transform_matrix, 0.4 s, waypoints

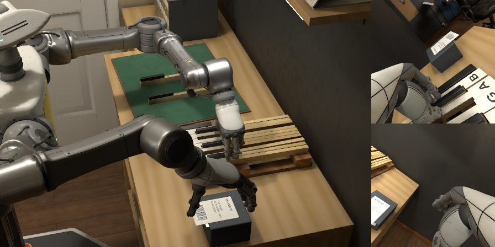R 471 -513 287, 0 0 -100, 100 0 0, 104, tips 9 -10 133, 25 112 135, 7 113 135, -11 113 131. L 615 -137 81, 8 -5 -100, -5 100 -6, 14, tips 16 -35 134, 26 -64 136, 7 -65 135, -11 -46 61. Base. Camera 228 -1284 1152, 17 76 -63, 97 -23 -1
right matrix: 0.000 1.000 -0.002 0.471 1.000 0.000 0.003 -0.513 0.003 -0.002 -1.000 0.287; gripper: 0.104; thumb: 0.009 -0.010 0.133; index: 0.025 0.112 0.135; middle: 0.007 0.113 0.135; ring: -0.011 0.113 0.131
left matrix: -0.995 -0.051 0.085 0.615 -0.055 0.997 -0.052 -0.137 -0.082 -0.057 -0.995 0.081; gripper: 0.014; thumb: 0.016 -0.035 0.134; index: 0.026 -0.064 0.136; middle: 0.007 -0.065 0.135; ring: -0.011 -0.046 0.061
base: 0.000 0.000 0.000

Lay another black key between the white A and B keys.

right matrix: 0.000 1.000 -0.001 0.471 1.000 0.000 0.002 -0.513 0.002 -0.001 -1.000 0.287
left matrix: -0.995 -0.050 0.085 0.615 -0.055 0.997 -0.052 -0.137 -0.082 -0.057 -0.995 0.088; gripper: 0.021; thumb: 0.015 -0.031 0.134; index: 0.025 -0.068 0.136; middle: 0.007 -0.067 0.135; ring: -0.011 -0.043 0.070
